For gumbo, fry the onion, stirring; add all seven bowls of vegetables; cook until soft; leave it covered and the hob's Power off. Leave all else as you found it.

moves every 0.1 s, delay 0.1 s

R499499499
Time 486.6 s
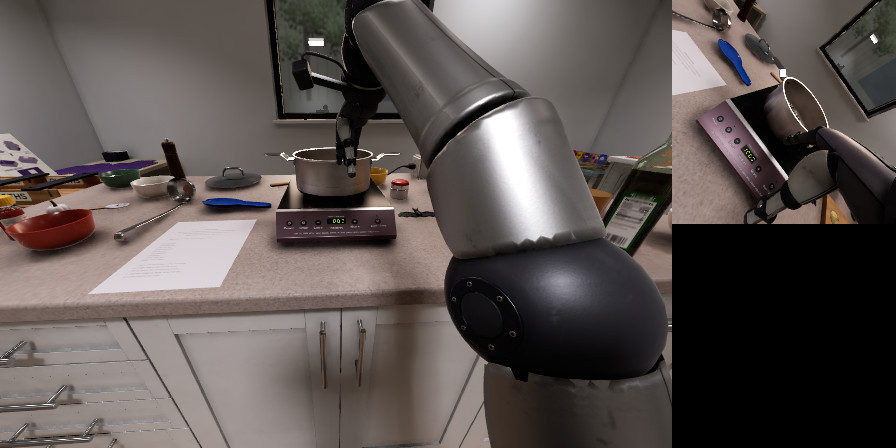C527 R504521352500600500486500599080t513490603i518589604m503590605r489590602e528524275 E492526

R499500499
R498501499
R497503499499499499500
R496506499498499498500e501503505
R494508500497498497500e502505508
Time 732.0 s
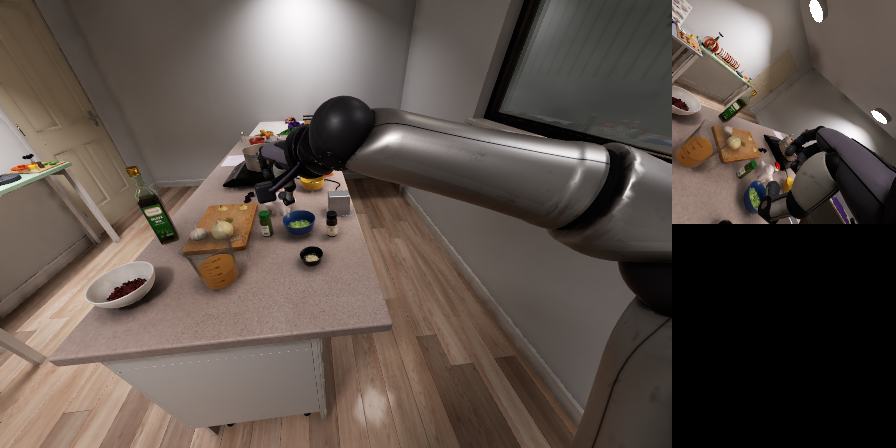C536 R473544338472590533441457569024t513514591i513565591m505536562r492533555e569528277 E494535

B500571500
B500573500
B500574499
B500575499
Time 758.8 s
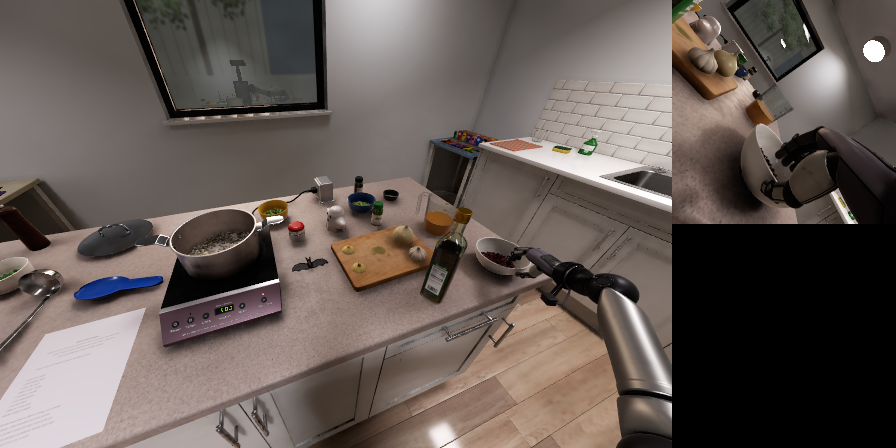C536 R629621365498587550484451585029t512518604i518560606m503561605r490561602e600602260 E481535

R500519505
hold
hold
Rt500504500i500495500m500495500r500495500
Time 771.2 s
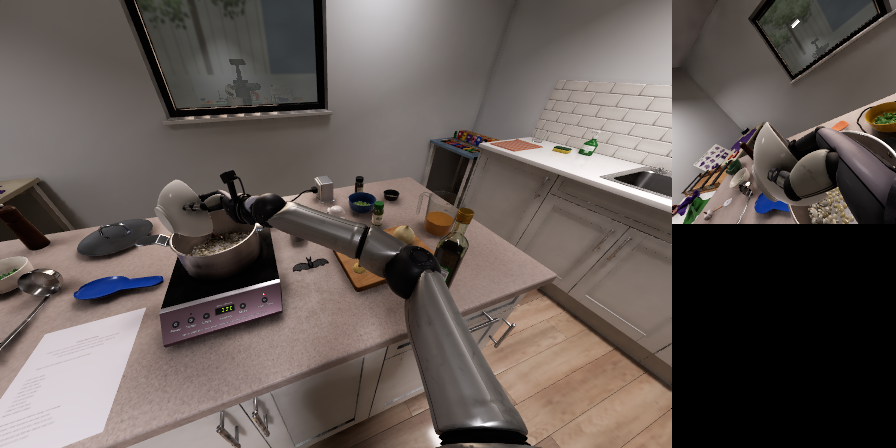C536 R418565358404507471472515595000t513532602i517545605m504541602r490540600e532572315 E481535

R513503516480500517500
R513505516479500517500
R513507516479500517500
R512509516479500516500
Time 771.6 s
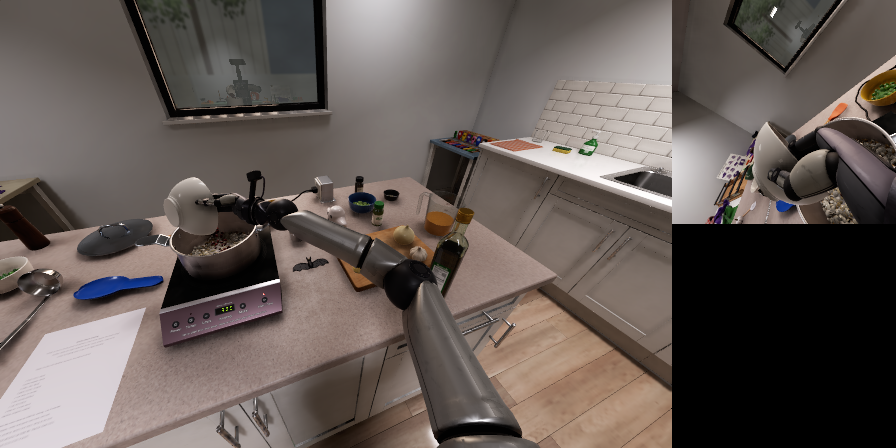C536 R422565364405484472469531590000t513532602i517545605m504541602r490540600e533580315 E481535

R511509514480500515500
R510508513482500514500
R508507510485500512500t499532481
R507505508488500510500
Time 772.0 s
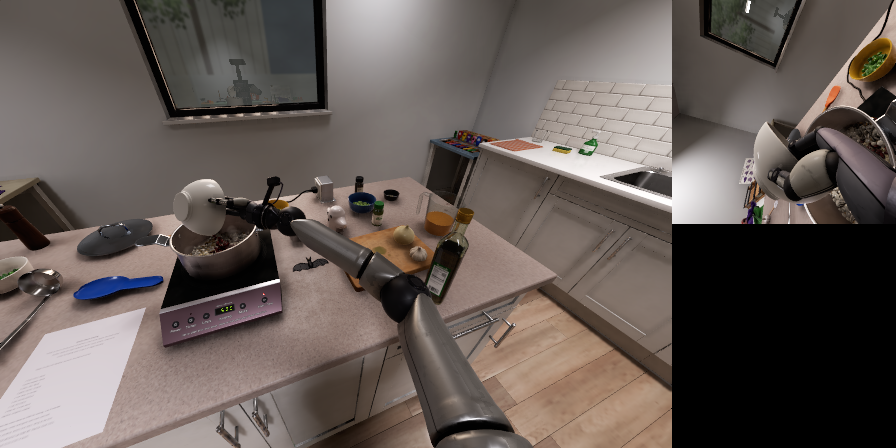C536 R425568369409464478463544582000t513532602i517545605m504541602r490540600e532589314 E481535

R505503505491500507500
R503501502495500505500
R500499498499500502500
R497497495504500498500
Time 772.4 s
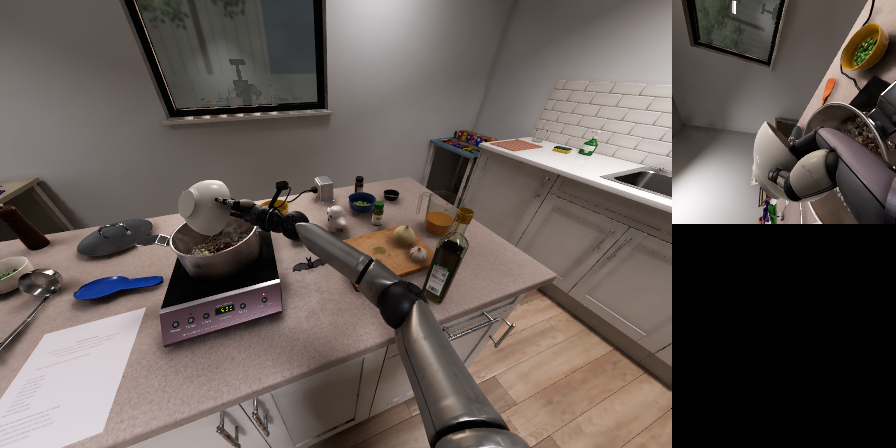C536 R427569371412456482460549578000t513532602i517545605m504541602r490541601e532593314 E481535

R494494490509500494500e501493501
R491492486514500491500
R488489482519500487500
R485488478524500483500
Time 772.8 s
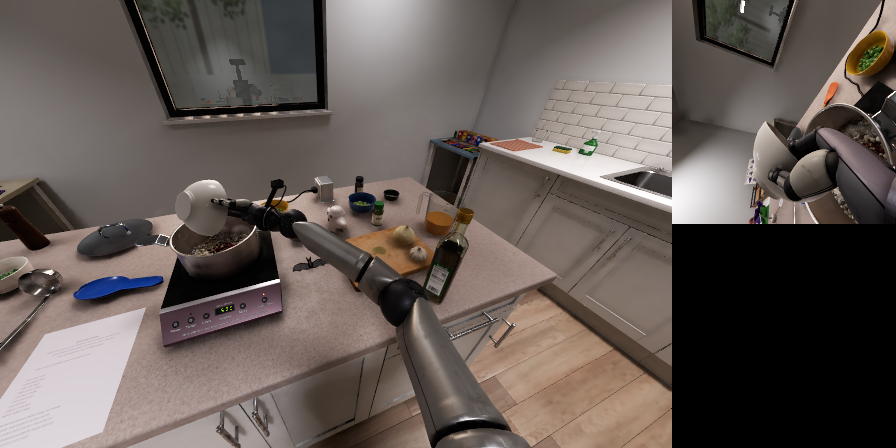C536 R426569369410462479462545581000t513532602i517545605m504541602r490541601e532592314 E481535

R483487475528500480500
R482487473531500478500e502455501
R482489473532500477500e499455499
R482492473533500476500e495456497
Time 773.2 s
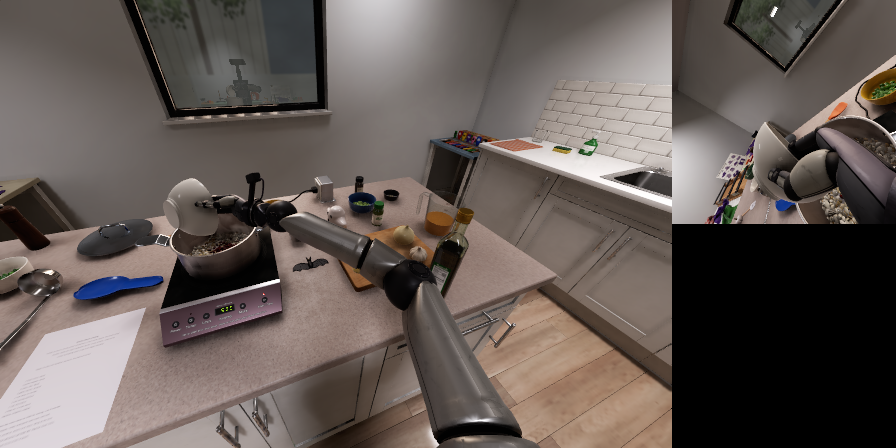C536 R420566361405491471470525592000t513532602i517545605m504541602r490540601e533580315 E481535

R482495474533500476500e493459495
R483498474533500476500e491464494
R483501475533501477500
R484503477534501477500
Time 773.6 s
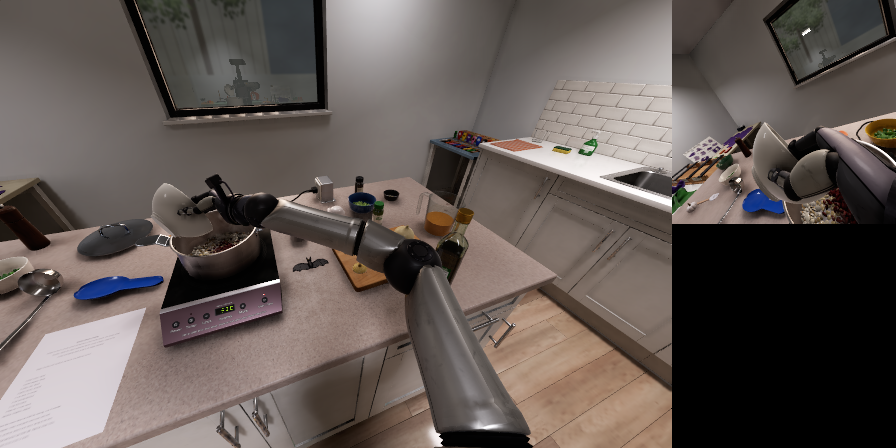C536 R415566354407526474473499596000t513532602i517545605m504541602r490540601e531567314 E481535

R485504478534500477500
R487503481534500476500
R489502483533500476500
R492501486533500476500
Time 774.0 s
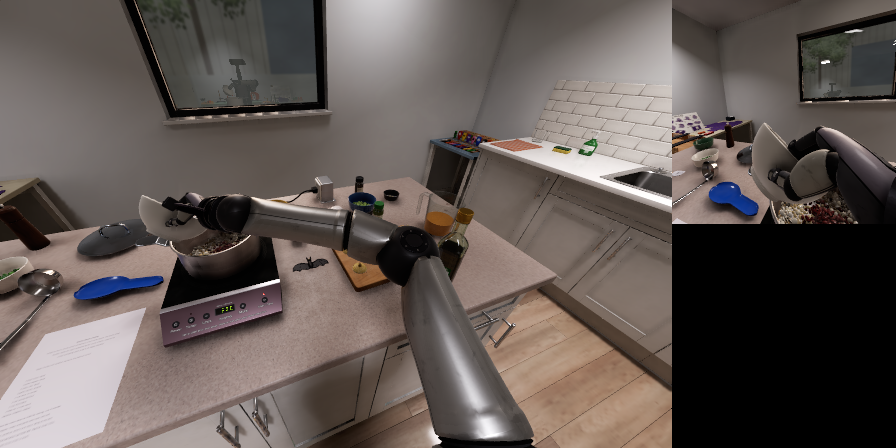C536 R410569348417555489469472591000t513532602i517545605m504541602r490540601e527559312 E481535

R494500489533500477500
R495500491531500478500
R496499494526500482500
R497499495519500487500
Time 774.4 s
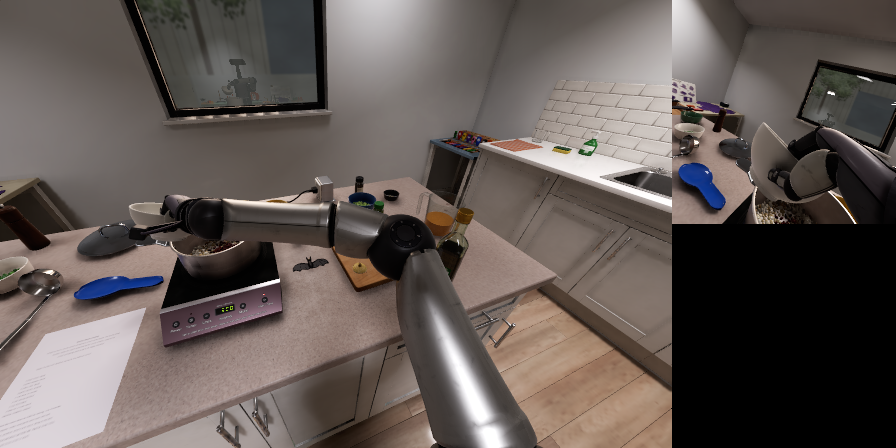C536 R409570345434574511460452578000t513532602i517544605m504541602r490541601e522552308 E481535

R499499496512500492500
hold
hold
hold
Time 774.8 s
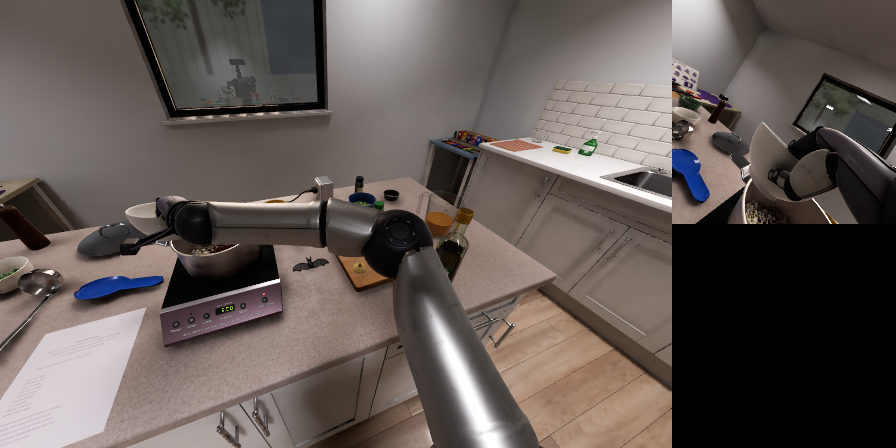C536 R409571345441578521455446572000t513532602i517544605m504542602r490541601e520548306 E481535

hold
hold
hold
R501497498
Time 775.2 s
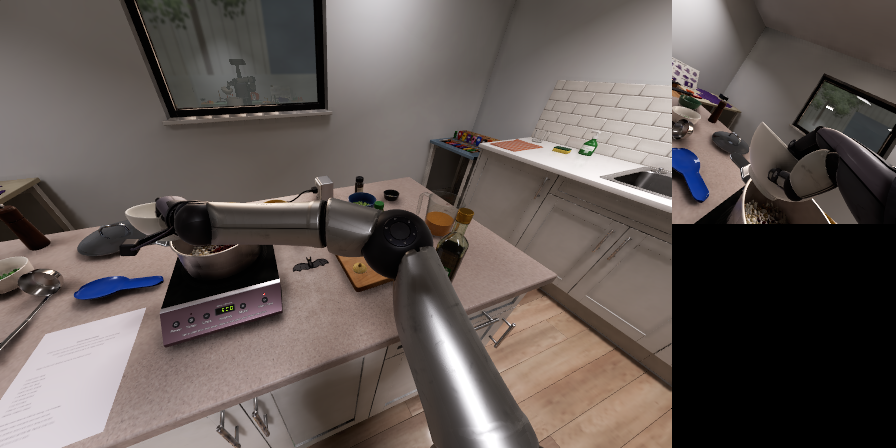C536 R409571345441578521455446571000t513532602i517544605m504542602r490541601e520548306 E481535

hold
hold
R501498498
hold
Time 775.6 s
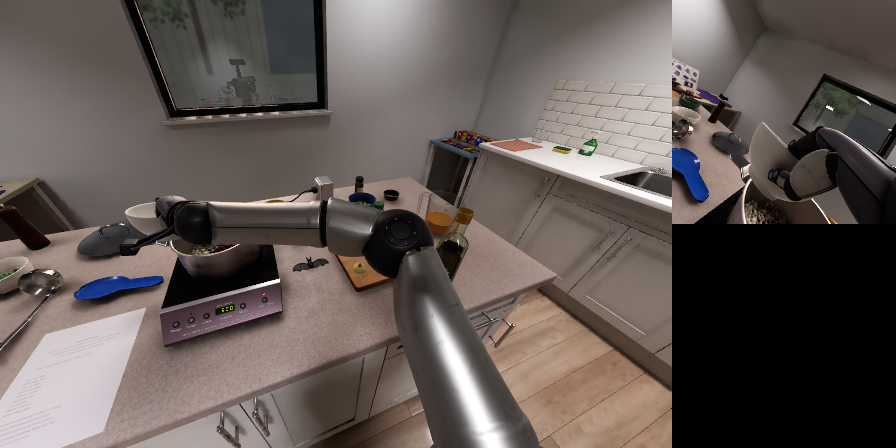C536 R409571345441578521455446571000t513532602i517544605m504542602r490541601e520548306 E481535

hold
R508496500501501500500e506502503
R517494503501502500500
R533491509502503499500
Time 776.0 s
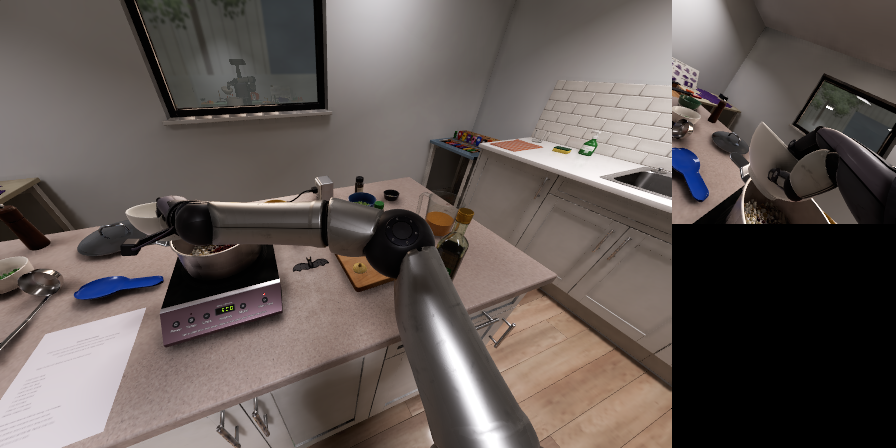C536 R410570345441578522455446571000t513532602i517544605m504542602r490542601e520548306 E481535

R548487514502504498500
R560485517503505497500
R567483519503505497500
R570483520503506496500
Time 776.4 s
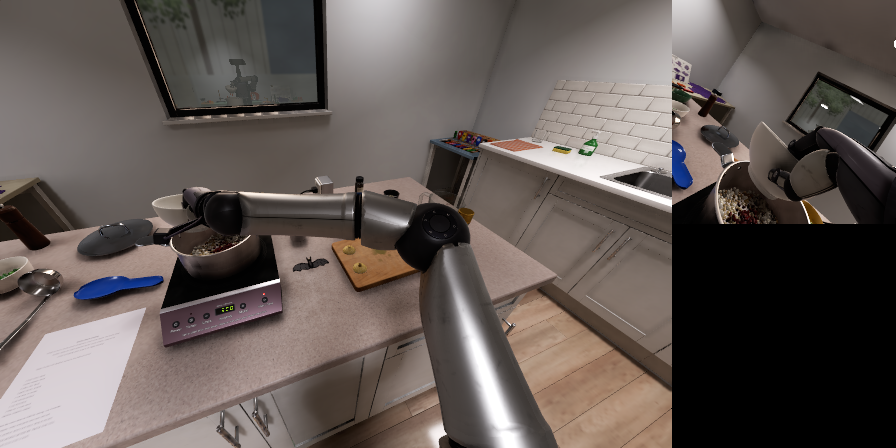C536 R424567350444579526457446572000t513532602i517544605m504542602r490542601e531546307 E481535

R571483520503506496500
R570483520503506496500e554498489
R570483520503506496500e552501488
R570483520503506496500e550504486
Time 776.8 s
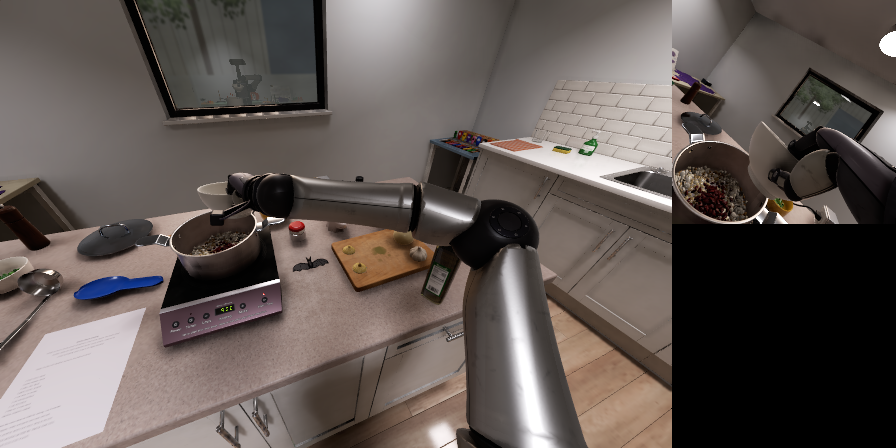C536 R446562357449580531460446574000t513532602i517544605m504542602r490542601e548544305 E481535

R570482520503506496500
R570483520503505497500t500531482r500496498
R570483519503505497500
R571485518503506497500
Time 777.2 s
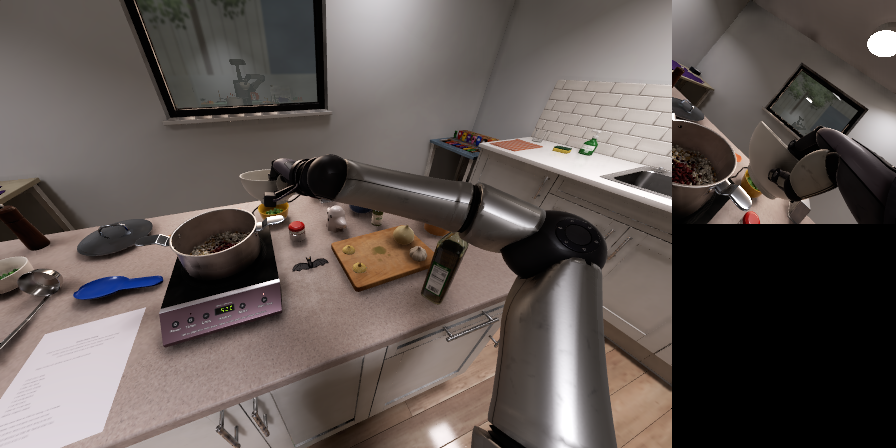C536 R468558364454581536462445574000t513532602i517544605m504542602r489542601e563545300 E481535

R571486516503506496500
R572488514503506496500e537517482
R572490512503506496500e536520482
R573492510503506496500e535523481
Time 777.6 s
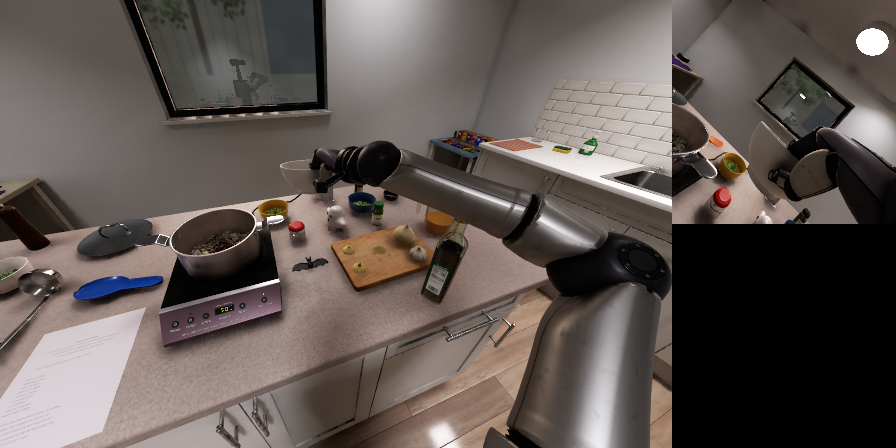C536 R490554370460582541464445575000t513532602i517544605m504542602r489542601e575548294 E481535

R573494509503506496500
R574496507503505496500
R574497505503505496500
R574498504503506496500
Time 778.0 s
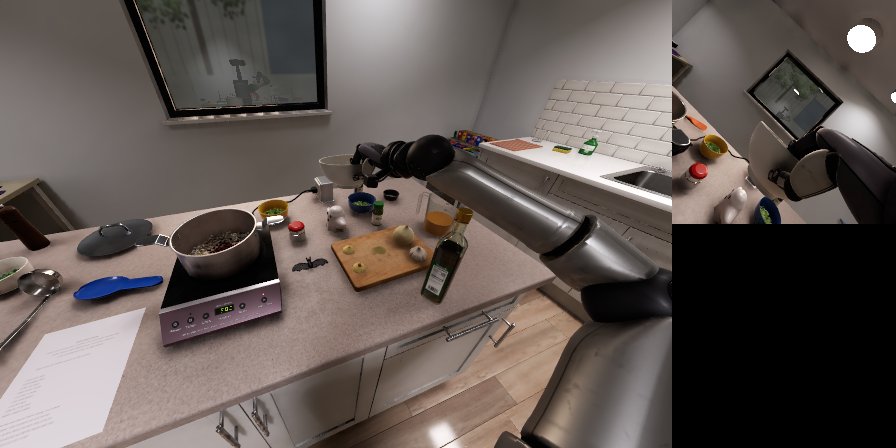C536 R513553374466582545467444576000t513532602i517544605m504542602r489542601e585555288 E481535

R574498504503506497500
R574498505503506497500
R574499505503506496500
R575498505503506496500
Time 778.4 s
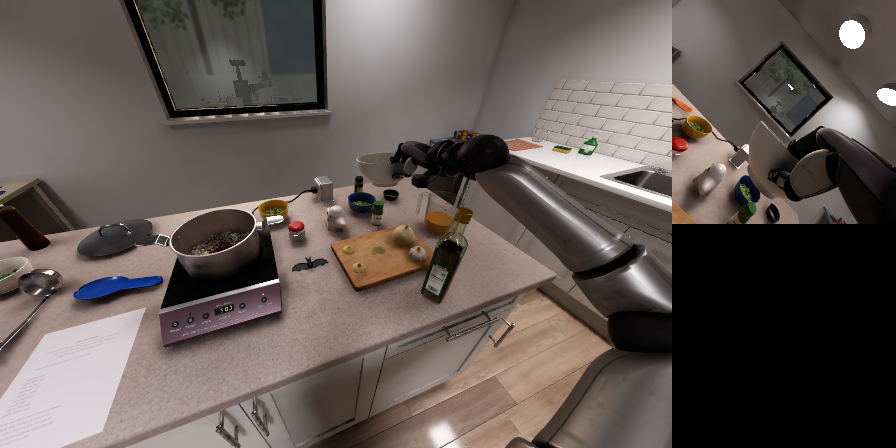C536 R536553376471582549470443577000t513532602i517544605m504542602r489542601e593563282 E481535

R575499504503506496500
R574498504503506496500
R574499504503506496500
R573499504503506496500
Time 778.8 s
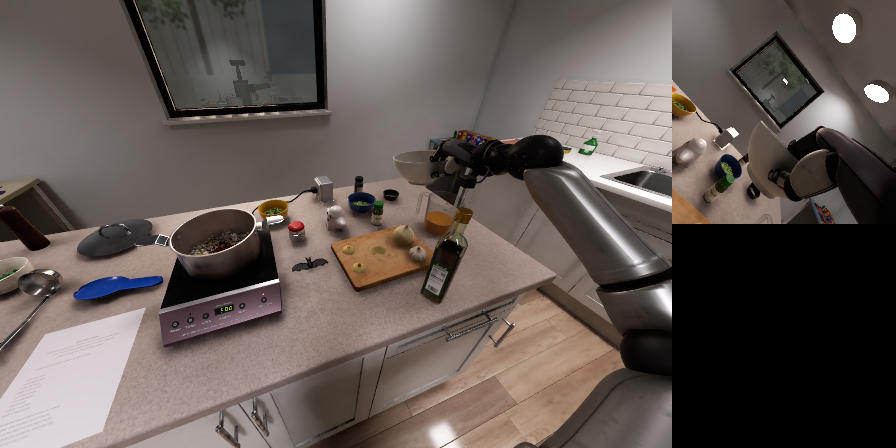C536 R560553378478582553472443577000t513532602i517544605m504542602r489542602e597569278 E481535

R572502503503505496500
R569507501503505496500
R565514499503505497500
R560522495503505497500
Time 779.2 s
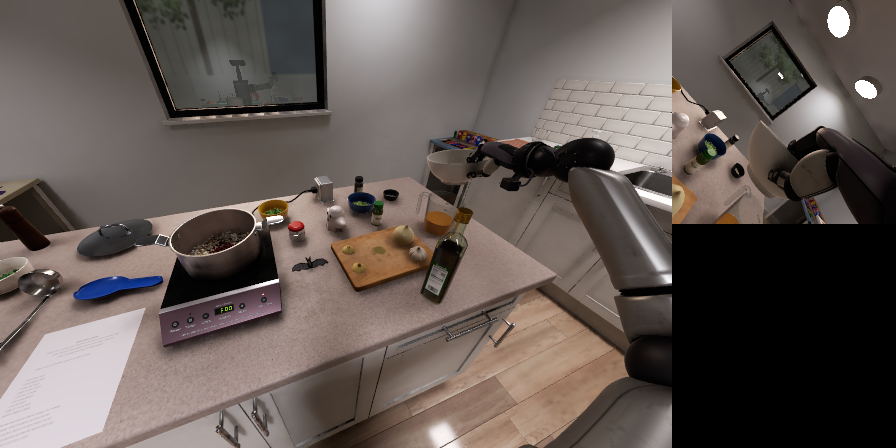C536 R580554380483582555474442577000t513532602i517544605m504542602r489542602e598571276 E481535

R556529492503504497500
R550538489502504497500
R546546487502503498500t500531483r501494497
R542553484502503498500
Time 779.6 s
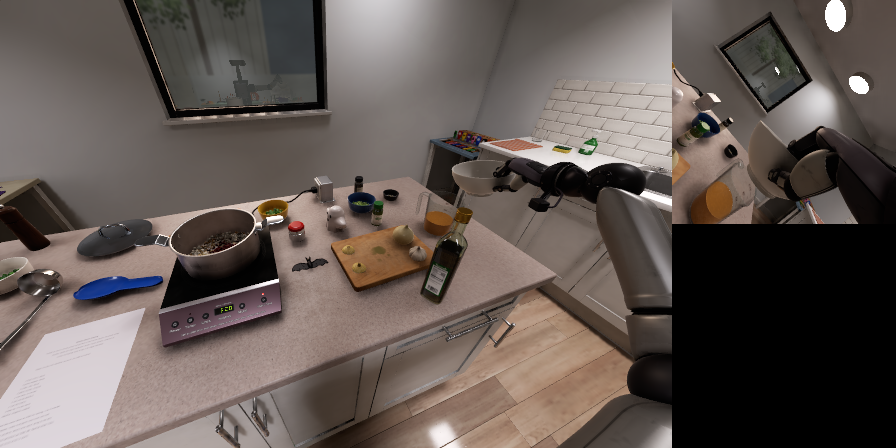C536 R601564378489581558476441577000t513532602i517544605m504542602r489542602e600577273 E481535

R539558482502503498500e507531477
R537560481e504532476
R537561480501503498500
R537561480
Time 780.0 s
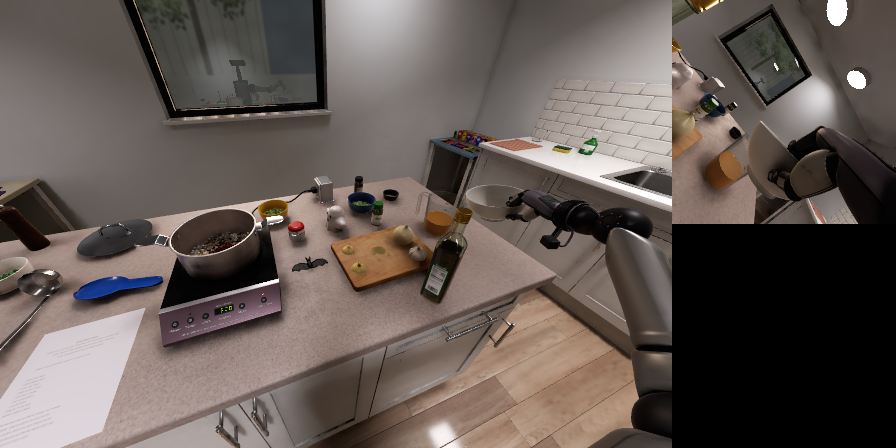C536 R612580374491580559477441577000t512532603i517544605m504542602r488542602e602588266 E481535

R536562480501502498500
R533561482502502498500
R528560485
R520557491
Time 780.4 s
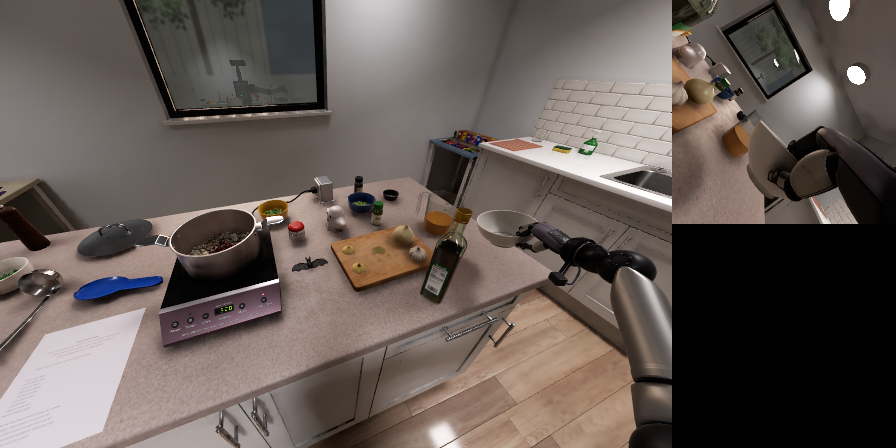C536 R625602368494580560478440577000t512532603i517544605m504542602r488542602e602596261 E481535

R512553496501501499500
R505546499
R501538500e497508503
R499530500e499504503
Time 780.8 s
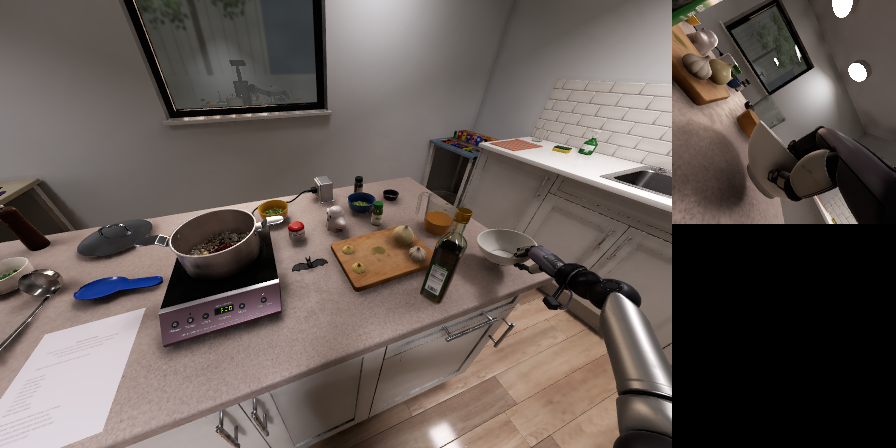C536 R629619367496579561478440577000t512532603i517543605m504542602r488542602e600602260 E481535

R499523500500500500500t499525488i498482491m501492495r502495498
R499514500t499509497i500494497m500497498r501498499
Rt500499500i500501500m500501500r500501500
R498502499t500498500i500502500m501502500r499502500
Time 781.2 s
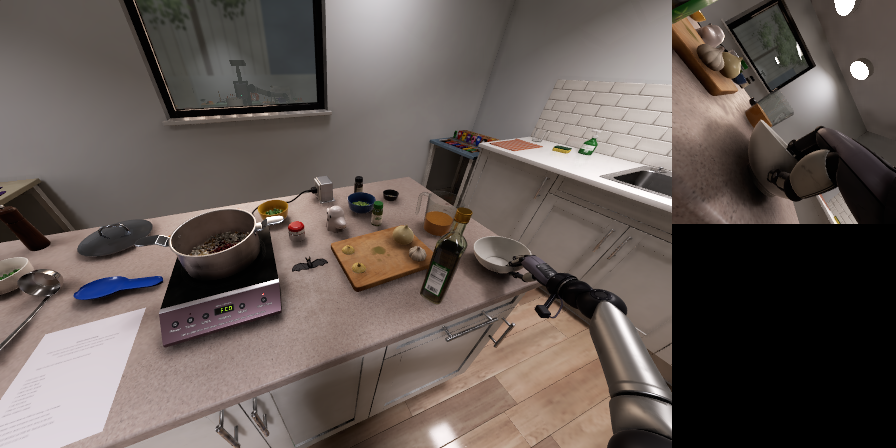C536 R630626367495579561478440577000t513531603i518544605m502542602r489542602e600603261 E481535

Rt499497500i500503500m501503500r499504500
Rt499497499i500503499m500505500r499505500
Rt498490500i500514500m500513502r500512500
Rt499489500m500513502
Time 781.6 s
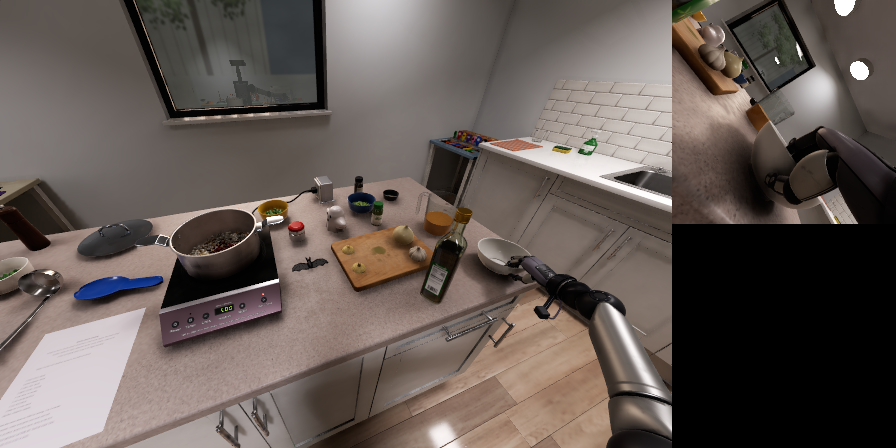C536 R630627367495579561478440577008t513526603i518548605m503546602r488546602e600604261 E481535

Rt499489501i500509501m500510502r501510500
Rt500496501m500505501r501507500
Rt500502501
hold
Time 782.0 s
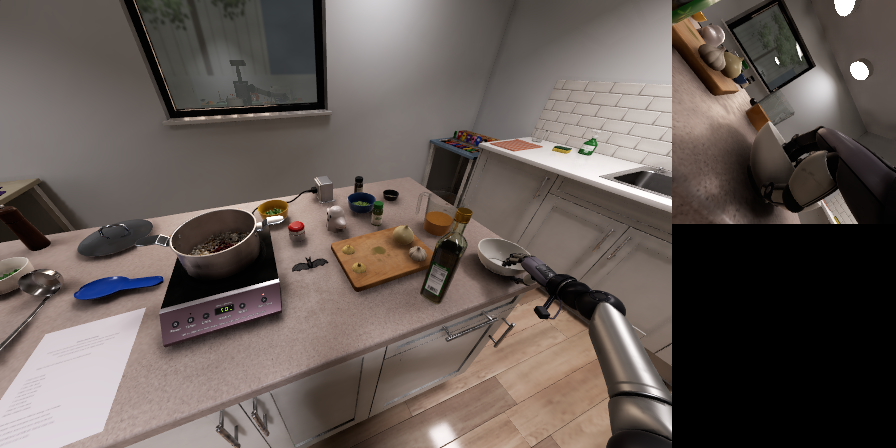C536 R630627367495579561478440577030t512515604i518559605m503558605r489558602e600604261 E481535

Rr501501500
hold
hold
hold
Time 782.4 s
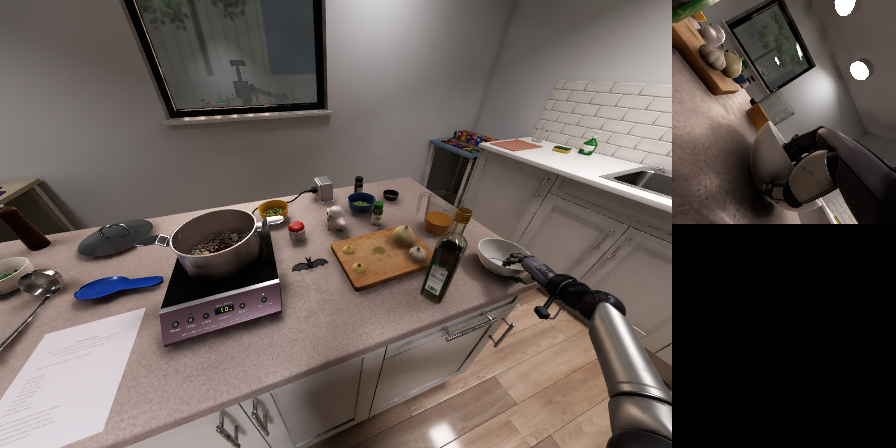C536 R630627367495579561478440577027t512519604i518559606m503558605r490560602e600604261 E481535

hold
R499500501
hold
hold
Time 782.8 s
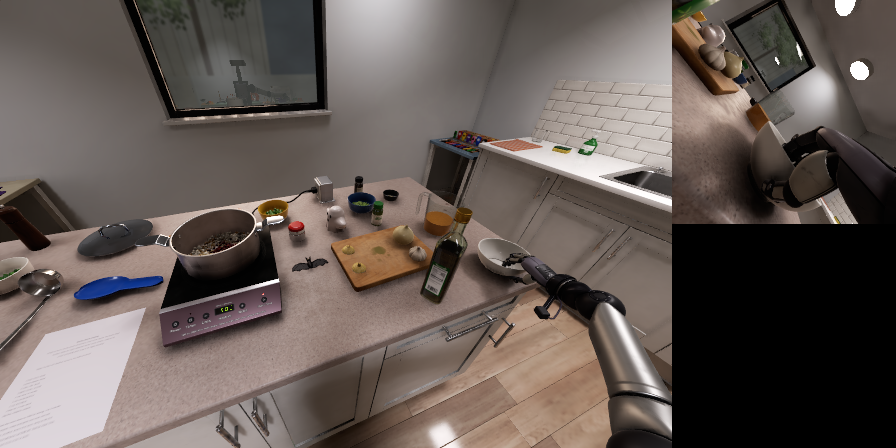C536 R630627367496579561478440577027t512519604i518559606m503558605r490560602e600604261 E481535

R498499500
hold
hold
hold
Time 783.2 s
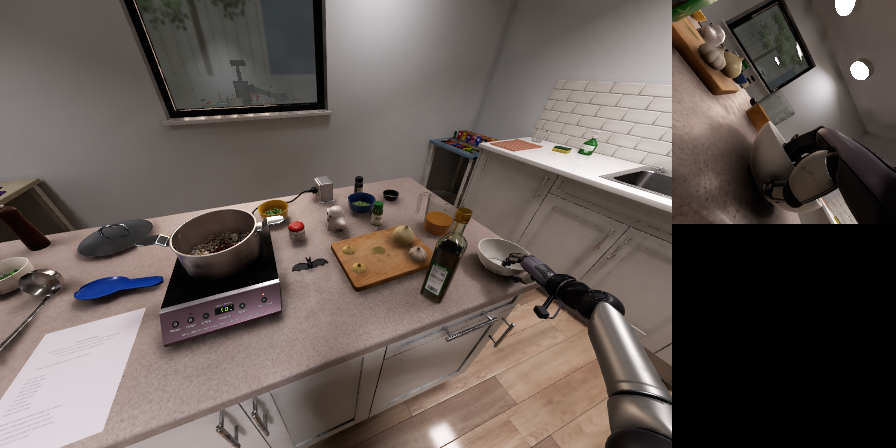C536 R630627368496579561478440577027t512519604i518559606m503558605r490560602e599604261 E481535

R499494498
R498487496
R498474492
R497461488
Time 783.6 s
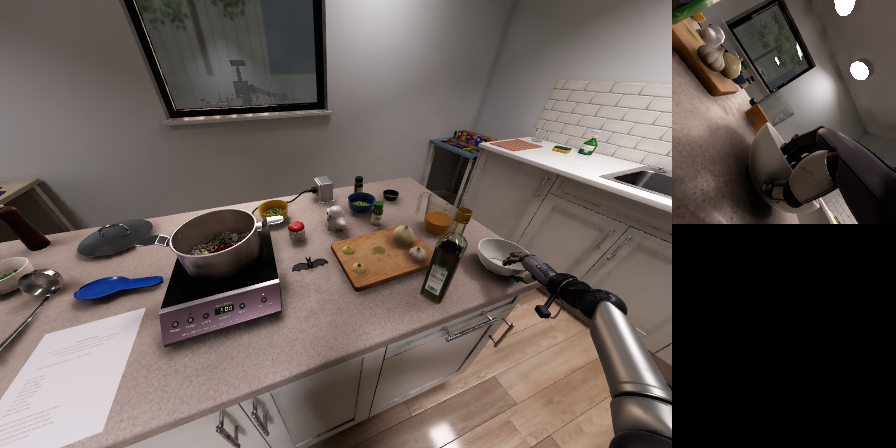C536 R629625367495579561478440577027t512518605i518559606m503558605r490560602e600603260 E481535

R496448485t501501500
R493440483
R487434485500499500500
R480432488500497499500
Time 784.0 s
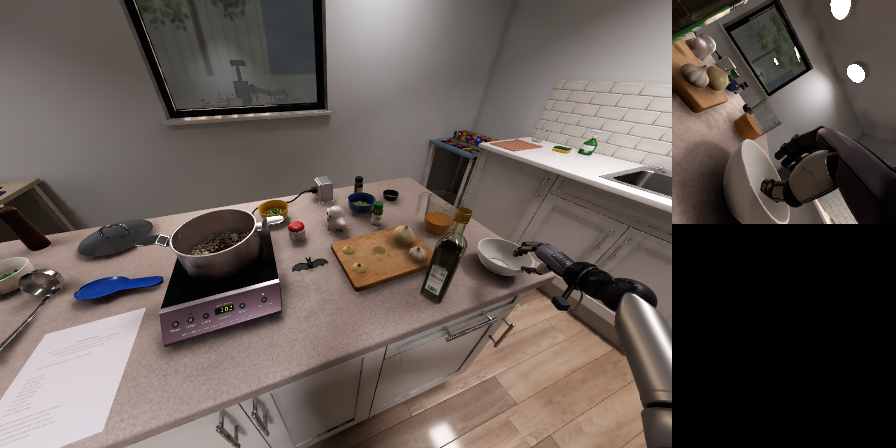C536 R629610363495579561478440577027t513519605i518559606m503558605r490560602e602599255 E481535

R474431492499496499500e504484498
R470431494499495499500
R468432495499495500500
R467433495500495500500
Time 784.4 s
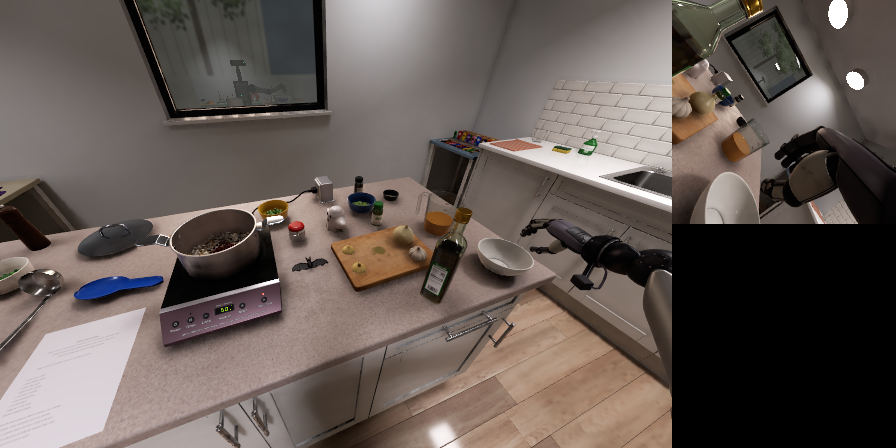C536 R622591360494580560475441576027t513519605i518559606m503558605r490560602e604594253 E481535

R465436494500494500500
R463440494500494499500
R458448494499493499500
R453455493499492499500
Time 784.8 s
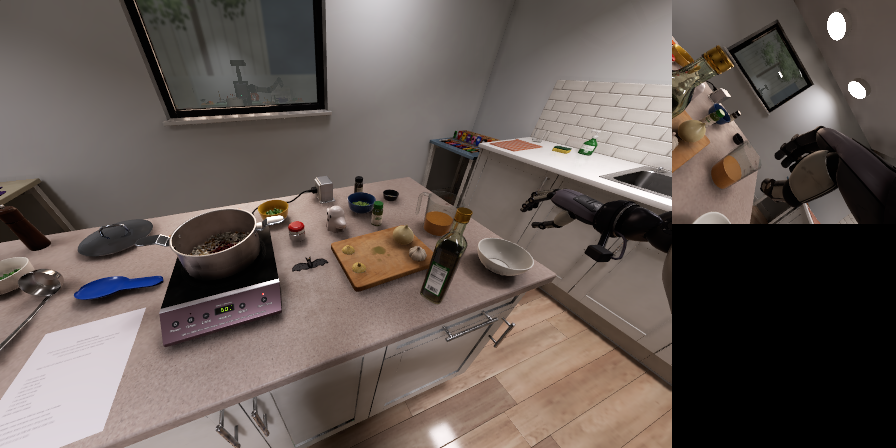C536 R611569358490580559470441575027t513519605i518559606m503558605r490560602e604589256 E481535

R448465492499491500500
R443472491499490500500
R437481490499489500500
R433488490499489499500
